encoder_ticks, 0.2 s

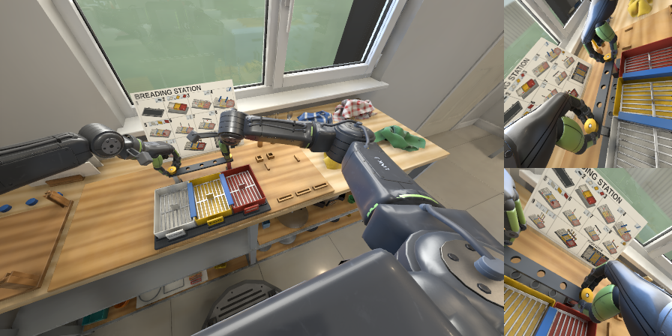R joints 76 31 -78 100 44 -83 72, 556 -98 927, 0 1 -100, 100 -8 0, 21, tips 15 29 124, 24 62 125, 6 67 125, -10 42 56, -22 42 51. L joints 99 37 -111 90 95 -39 3, 558 103 926, 0 2 -100, -66 75 1, 21, tips 16 -29 124, 23 -66 125, 6 -64 125, -10 -43 56, -22 -42 51. Torso joints 403. Base. Camera 98 -28 1370, 62 -23 -75, -35 -94 0
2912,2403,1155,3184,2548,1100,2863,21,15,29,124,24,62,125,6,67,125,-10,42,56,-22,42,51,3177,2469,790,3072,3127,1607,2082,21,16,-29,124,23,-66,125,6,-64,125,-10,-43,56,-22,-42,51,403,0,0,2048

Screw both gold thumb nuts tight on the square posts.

2916,2348,1159,3154,2518,974,3017,6,17,41,121,23,57,123,6,60,123,-10,42,57,-21,42,52,3082,2470,934,2988,3258,1496,1757,7,15,-42,120,23,-60,123,6,-59,122,-10,-43,56,-22,-42,51,400,0,0,2048
